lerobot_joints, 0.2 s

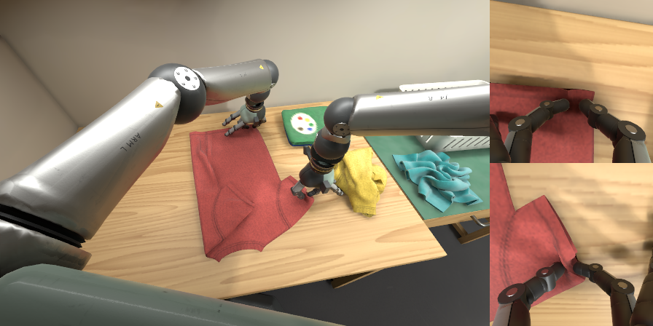R joints 103 26 -120 106 -63 5 -124, 486 -124 17, -1 0 -100, 39 -92 -1, 10, tips 0 -18 143, 23 99 132, 0 10 142, -23 99 132. L joints 92 -5 -129 37 -59 12 -107, 765 103 17, 32 13 -94, 39 -92 0, 12, tips 0 19 143, 23 -100 131, 0 -10 143, -23 -99 132. Torso joints 660. Base. Head 10 52. Camera 129 12 600, 60 11 -79, 17 -99 0
{"right_j1.pos": 102.8, "right_j2.pos": 25.5, "right_j3.pos": -120.0, "right_j4.pos": 106.5, "right_j5.pos": -63.4, "right_j6.pos": 4.9, "right_j7.pos": -123.9, "right_grip.pos": 8, "right_thumb_x.pos": 0.0, "right_thumb_y.pos": -17.7, "right_thumb_z.pos": 142.6, "right_index_x.pos": 23.0, "right_index_y.pos": 99.4, "right_index_z.pos": 132.1, "right_middle_x.pos": 0.0, "right_middle_y.pos": 9.7, "right_middle_z.pos": 142.2, "right_ring_x.pos": -23.0, "right_ring_y.pos": 99.2, "right_ring_z.pos": 132.2, "left_j1.pos": 91.8, "left_j2.pos": -4.7, "left_j3.pos": -128.8, "left_j4.pos": 36.7, "left_j5.pos": -58.8, "left_j6.pos": 12.3, "left_j7.pos": -106.8, "left_grip.pos": 9, "left_thumb_x.pos": 0.0, "left_thumb_y.pos": 19.1, "left_thumb_z.pos": 143.1, "left_index_x.pos": 23.0, "left_index_y.pos": -100.2, "left_index_z.pos": 130.5, "left_middle_x.pos": 0.0, "left_middle_y.pos": -10.1, "left_middle_z.pos": 142.5, "left_ring_x.pos": -23.0, "left_ring_y.pos": -99.0, "left_ring_z.pos": 132.3, "t1.pos": 660.1, "forward.pos": 0.0, "left.pos": 0.0, "turn_left.pos": 0.0, "pan.pos": 9.9, "tilt.pos": 51.9}

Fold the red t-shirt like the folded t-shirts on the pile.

{"right_j1.pos": 102.6, "right_j2.pos": 25.3, "right_j3.pos": -120.0, "right_j4.pos": 106.6, "right_j5.pos": -63.4, "right_j6.pos": 4.6, "right_j7.pos": -123.5, "right_grip.pos": 0, "right_thumb_x.pos": 0.0, "right_thumb_y.pos": -6.2, "right_thumb_z.pos": 139.1, "right_index_x.pos": 23.0, "right_index_y.pos": 93.4, "right_index_z.pos": 137.2, "right_middle_x.pos": 0.0, "right_middle_y.pos": -1.5, "right_middle_z.pos": 137.7, "right_ring_x.pos": -23.0, "right_ring_y.pos": 93.2, "right_ring_z.pos": 137.3, "left_j1.pos": 91.8, "left_j2.pos": -4.1, "left_j3.pos": -128.7, "left_j4.pos": 37.7, "left_j5.pos": -58.8, "left_j6.pos": 11.8, "left_j7.pos": -106.7, "left_grip.pos": 0, "left_thumb_x.pos": 0.0, "left_thumb_y.pos": 6.6, "left_thumb_z.pos": 139.6, "left_index_x.pos": 23.0, "left_index_y.pos": -94.2, "left_index_z.pos": 135.5, "left_middle_x.pos": 0.0, "left_middle_y.pos": 1.8, "left_middle_z.pos": 138.0, "left_ring_x.pos": -23.0, "left_ring_y.pos": -93.1, "left_ring_z.pos": 137.1, "t1.pos": 660.0, "forward.pos": 0.0, "left.pos": 0.0, "turn_left.pos": 0.0, "pan.pos": 9.9, "tilt.pos": 51.9}
